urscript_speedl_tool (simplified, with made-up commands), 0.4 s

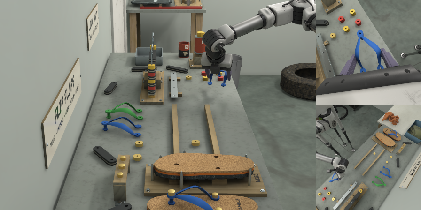R 239 632 1840, 19 79 58, 95 0 -31, 69. Camera 711, 0 38 93, 100 0 0

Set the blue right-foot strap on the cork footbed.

speedl(in_tool([-0.086, 0.019, -0.185, 0.33, -0.01, -0.42]), a=5)
rq_move(97)
